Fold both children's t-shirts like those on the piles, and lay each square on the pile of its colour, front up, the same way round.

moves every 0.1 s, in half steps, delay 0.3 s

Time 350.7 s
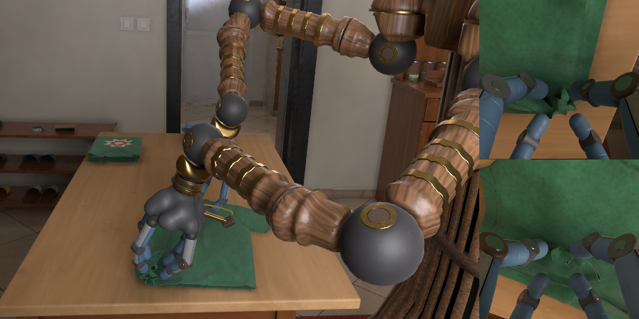C519 R480629547470595499481494402044t500468679i532500679m500532679r469500679e512506634 L466629474469595500570522433043t500532679i531500679m500469679r468500679e553569394

R524504502499500486500 L517504489501500486500
R528506504501500488500 L519506486501500488500e496488498
R528506504501500490500 L521506486499500490500
R528504504501500490500 L521504486499500492500
R530504507501500492500 L520502484501500492500
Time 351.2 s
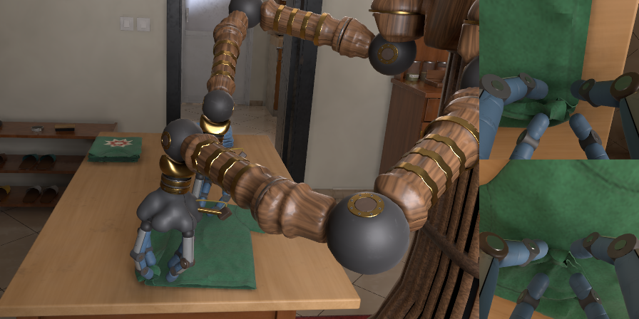C519 R484630548486599499481497402044t500468679i532500679m500532679r469500679e512506634 L469630472486599500573510433043t500532679i531500679m500469679r468500679e550567396

R532504507499500492500 L520502482501500492500
R531504509499500492500 L522504480501500492500
R531504509501500494500e503494506 L522504482499500494500
R532504507501500494500e502492500 L522502484499500494500
R530502507 L521502488
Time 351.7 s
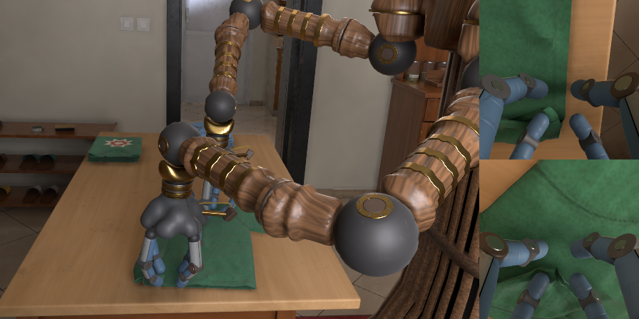C519 R492631549495600500480499402044t500468679i532500679m500532679r469500679e513507637 L475631468495600501574504433044t500532679i531500679m500469679r468500679e552567393

R528500504500500498500 L521500492500500498500
R526496502 L520496496
R524492502i501500500r499500500 L520492500i501500500m500499500
R524484500 L520484502
R522476500 L520474502
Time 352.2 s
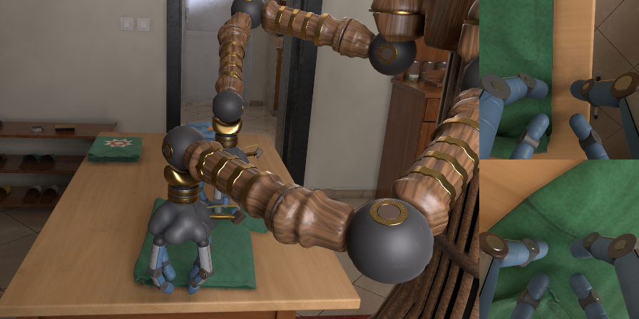C519 R500631551499600500480500402044t500468679i532500679m500532679r469500679e514507638 L481632464499600500574501433044t500532679i531500679m500469679r468500679e556567390

R522468500 L518466504
R520464498t500499500i501500500m500501500r499500500e510466501 L518462506t500501500i501500500m500499500r499500500e492474495
R520460498e510462497 L519458508
R518460498e512466501 L517460508
R510474499m500501500 L512476505
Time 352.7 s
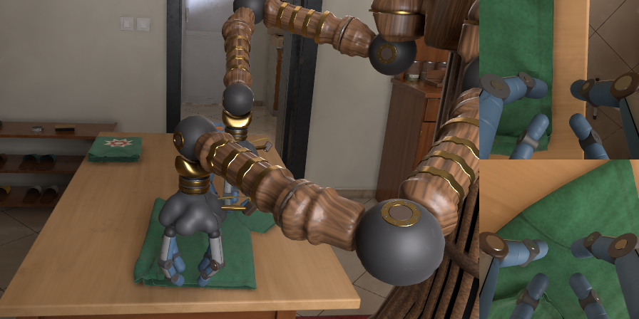C519 R506626551499600500480500402044t500468679i532500679m500532679r468500679e515502640 L486626464499600500574501433044t500532679i532500679m500468679r468500679e558566388

hold
hold
hold
hold
hold
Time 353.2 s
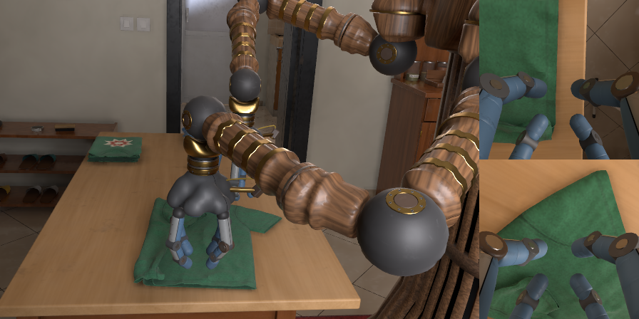C519 R509617550499600500480500402046t500467679i533500679m500533679r467500679e517496640 L489618465499600500574501433046t500533679i533500679m500467679r467500679e557562387

R510500499500498500500 L510498503500508500500
R516500499500496500500 L516496505500516500500
R520500500500494500500 L520496506500520500500
R522500500500492500500 L522498506500522500500
R522500500500492500500 L524498506500524500500
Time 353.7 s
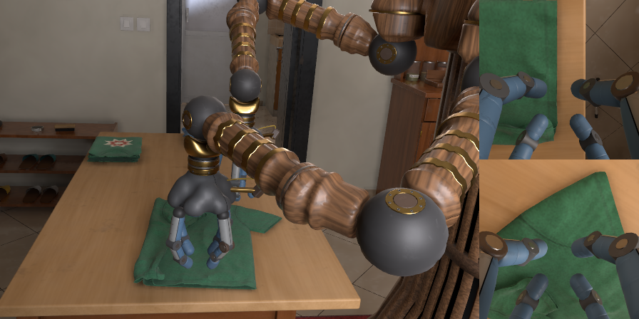C519 R510617550500600500481500402047t500467679i533500679m500533679r467500679e517496640 L490618466499600500571501430046t500533679i533500679m500467679r467500679e557562387

R524500500500492500500 L526498506500526500500
R524500500500492500500 L526500506500528498500
R524502500500492500500 L525500508498530498500
R524504500500490500500 L523500508498530500500e496482496
R524504500500490500500e499512506 L523500508500532500500e501482494
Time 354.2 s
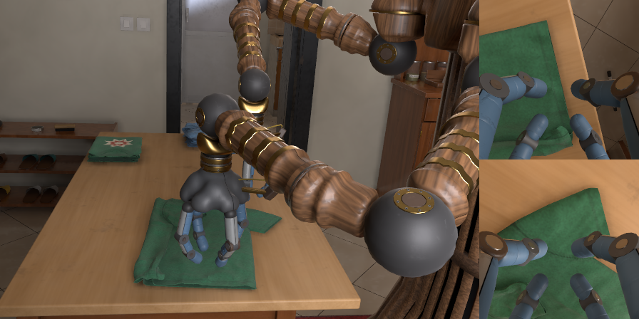C519 R516617550500600500489500401047t500467679i533500679m500533679r467500679e517496640 L496617467499600501553501415046t500533679i533500679m500467679r467500679e559561385

R522504500500490500500e499522512 L524502506500534500500
R522506500500490500500e499524512 L523504508500536500500
R520506500500490500500 L521504508500536500500
R520506500500490500500 L521506508500536500500
R520508498500488500500 L522508506500536498500
